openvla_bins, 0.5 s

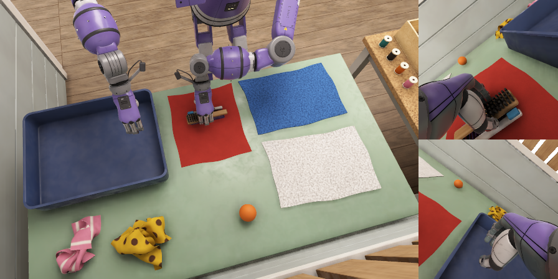R -246 -60 967, 0 37 93, 24 90 -36, 29, tips 15 24 124, 21 69 125, 4 69 125, -13 70 122. L -30 -93 1126, -1 37 93, -21 -91 36, 35, tips 16 -20 124, 22 -70 126, 4 -70 125, -13 -65 121. Base. Camera 1040, 1 -37 -93

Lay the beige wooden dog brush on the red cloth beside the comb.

128 128 128 128 128 128 78 128 128 128 128 128 128 128 128 128 128 128 128 128 128 128 128 128 128 114 128 143 130 129 117 130 128 120 129 128 124 128 128 128 128
